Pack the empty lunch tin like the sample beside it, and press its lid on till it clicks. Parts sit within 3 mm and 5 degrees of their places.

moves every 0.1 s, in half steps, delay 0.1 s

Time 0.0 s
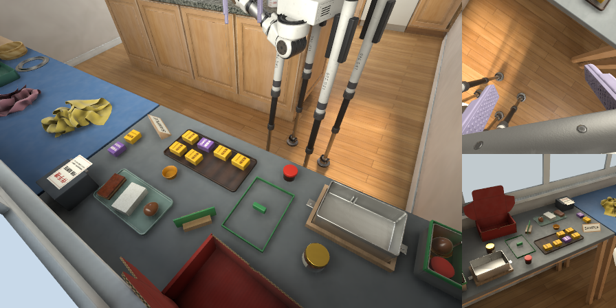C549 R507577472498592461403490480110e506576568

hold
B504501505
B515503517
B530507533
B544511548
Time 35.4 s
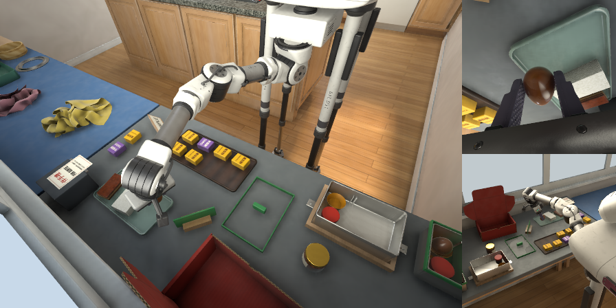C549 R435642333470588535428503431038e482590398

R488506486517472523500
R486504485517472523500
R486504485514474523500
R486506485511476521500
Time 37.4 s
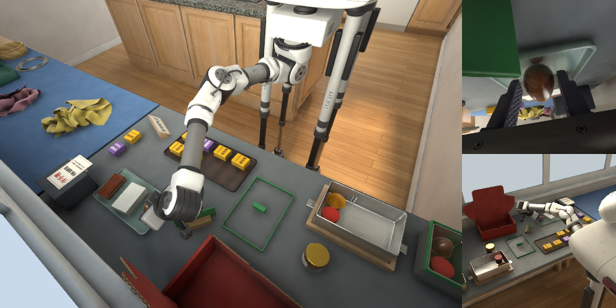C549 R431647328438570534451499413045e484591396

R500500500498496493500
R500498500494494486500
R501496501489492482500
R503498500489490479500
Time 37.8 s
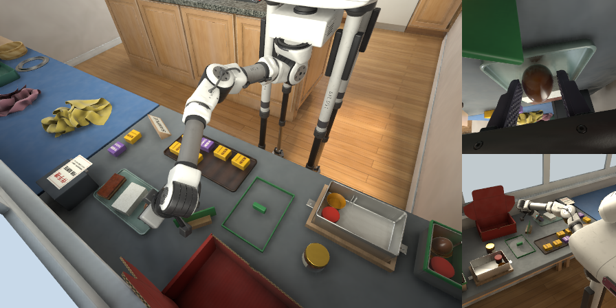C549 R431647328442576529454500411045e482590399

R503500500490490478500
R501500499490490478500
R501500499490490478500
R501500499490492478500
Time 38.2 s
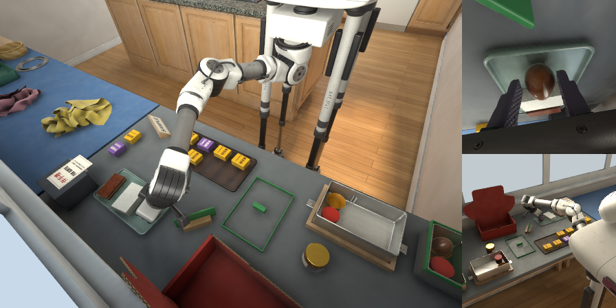C549 R432647328454586520461500408045e478588405

R503502500490492478500
R503502500492490476500
R503500500492490476500
R501500499492490476500
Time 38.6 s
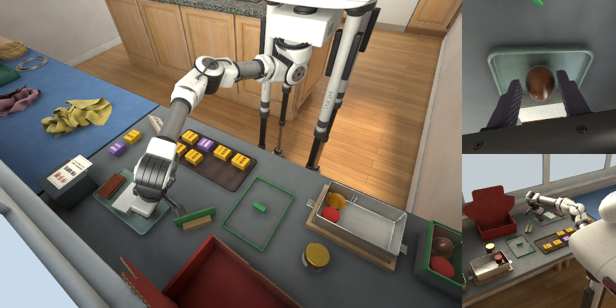C549 R432647328468594511467500406045e475590408

R501502499492490476500
R503504500493490475500
R501504501495492479500
R500502500495494485500
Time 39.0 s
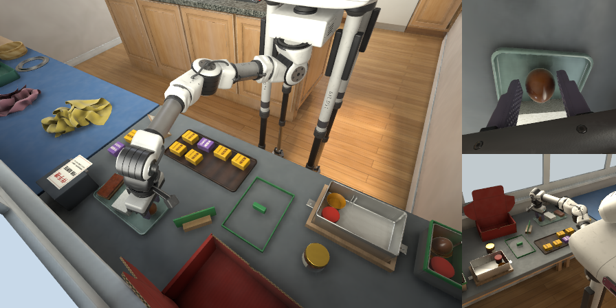C549 R433647328482598505473500404045e474592410

R501502499
hold
hold
R500500500
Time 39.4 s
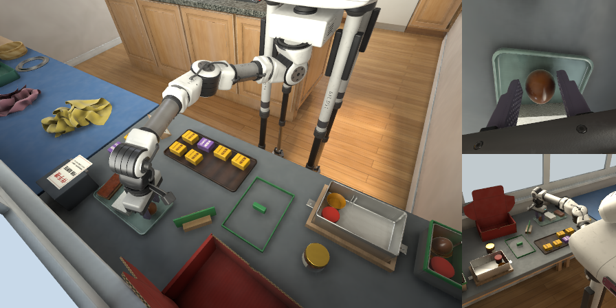C549 R433647328487599503475500403045e473593410

hold
R499502501
R497506500
hold
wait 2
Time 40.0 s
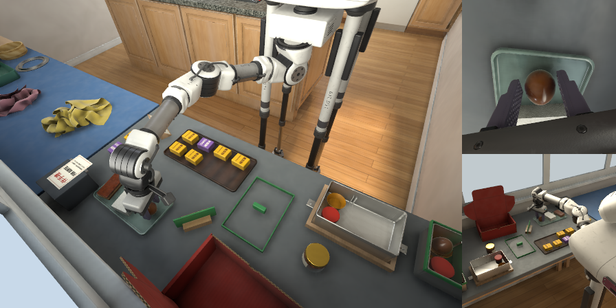C549 R432648328487599503475500403045e473593410

R500500500500500500497
R500500500
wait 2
R500500500500500500497
hold
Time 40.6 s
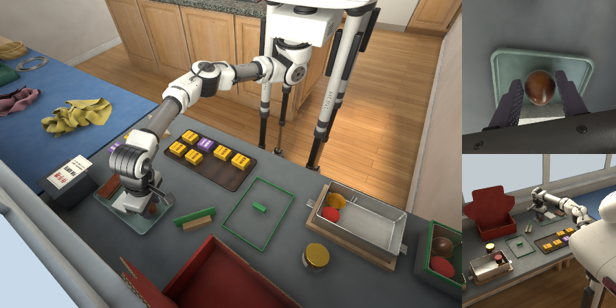C549 R432648328487599503475500403039e473593410

R500500500500500500497
hold
R500500500500500500497
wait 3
R500480500
R500458500
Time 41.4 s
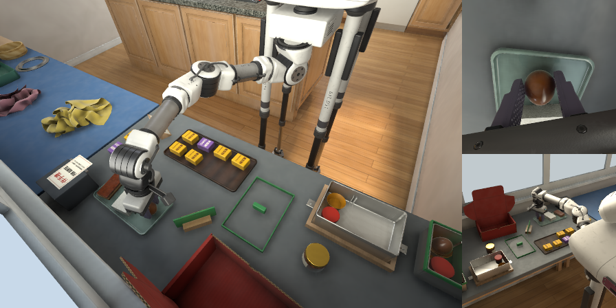C549 R432647328487599503475500403037e473593410

R504444498
R508444500500502500500
R520456499500506500500
R533472500500510500500
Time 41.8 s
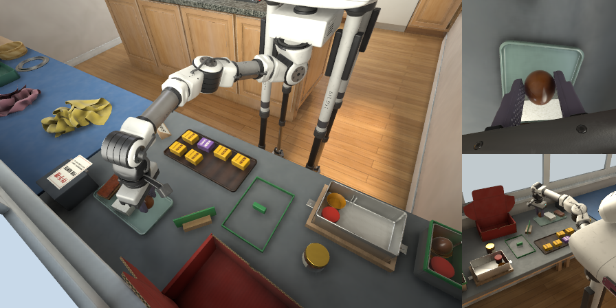C549 R434637327487599503474500403038e475589409

R549484496500512500500
R563486495500516500500
R586486494500522500500
R603484493500526500500
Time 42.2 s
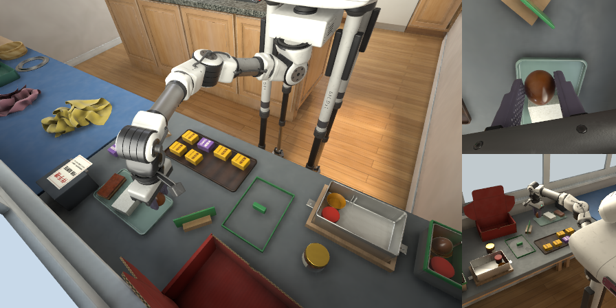C549 R445633327487599505464500407038e475585411

R611484493501528499500
R611484493500528500500
R613486491500528500500
R613486491499528499500
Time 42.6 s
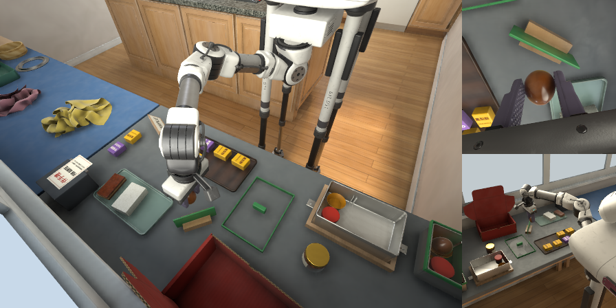C549 R471630326488599508444500417038e478579411

R614488493500530497500e520474483
R613490494501530499500
R614492493500528500500
R613496491500528500500e520506469
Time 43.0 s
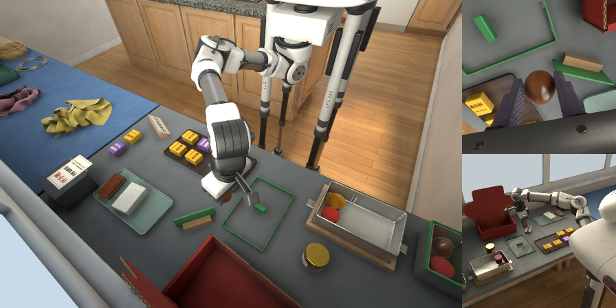C549 R492628325490599510430500428038e481574408

R614494490499530499500e521510465
R614496490499530499500
R614496493500530500500
R614498493500528500500
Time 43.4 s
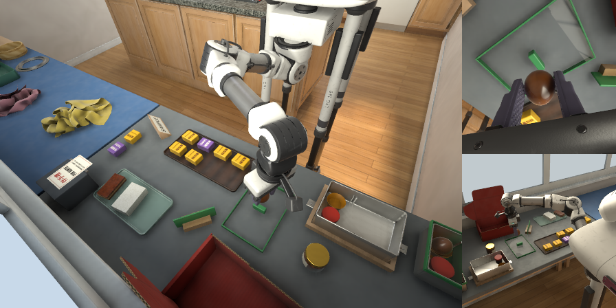C549 R519627323492599512415500447038e489574399

R614500493500528500500
R614500493499528499500e540508455
R613500491499530499500e540520453
R613504491500530497500
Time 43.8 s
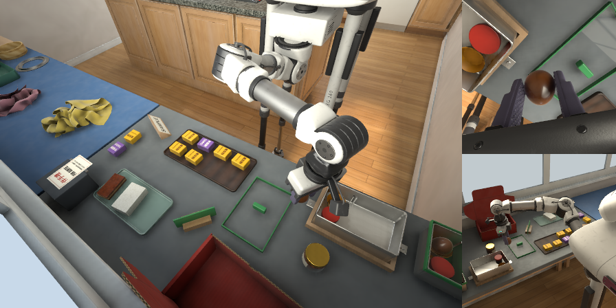C549 R539626322494599513407500463038e495574393

R610506491500528500500
R603504493500526500500
R580504494500520500500
R555504496499514499500
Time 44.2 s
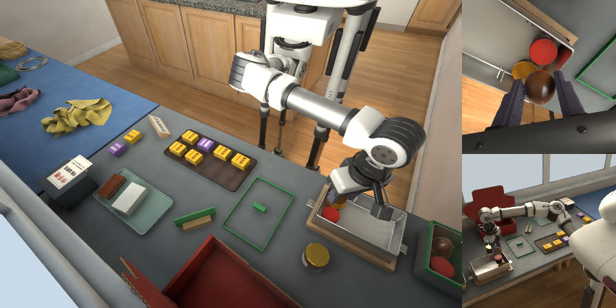C549 R563628320497599514401500483038e508576383

R528502499499508499500
hold
hold
hold
R498508517
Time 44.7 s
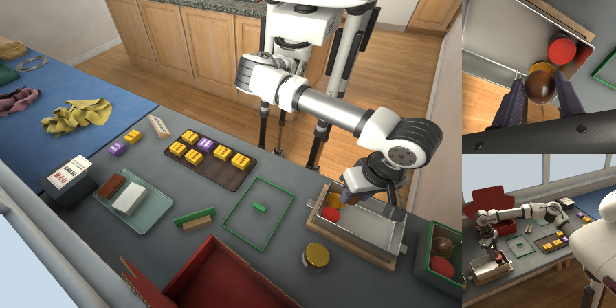C549 R567628320498599514401500487038e510576382

R497518533501498499500
R495528536
R496534529
R497536519
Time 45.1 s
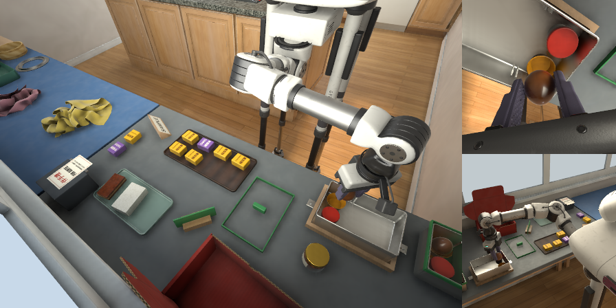C549 R566632326499599514401501486038e505576384

R499534510
R499532504
R500530503
R499528501
